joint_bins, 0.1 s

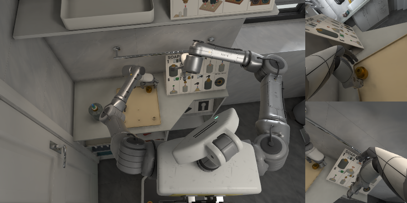R joints 76 35 -65 102 -133 89 -101, 605 8 361, 0 0 -100, 100 0 0, 104, tips 9 -10 133, 25 112 135, 7 113 135, -11 113 131. L joints 35 28 -32 67 74 -67 -63, 659 200 54, -1 -1 -100, -18 98 -1, 65, tips 12 -10 134, 26 -92 135, 7 -92 135, -11 -43 71. Torso joints 916. Camera -58 169 1388, 41 0 -91, 0 -100 0

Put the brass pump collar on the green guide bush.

128 128 128 128 128 128 128 255 128 128 128 128 128 128 128 128 128 128 128 128 128 127 128 125 128 129 126 152 129 125 128 128 130 128 128 130 128 128 128 128 128
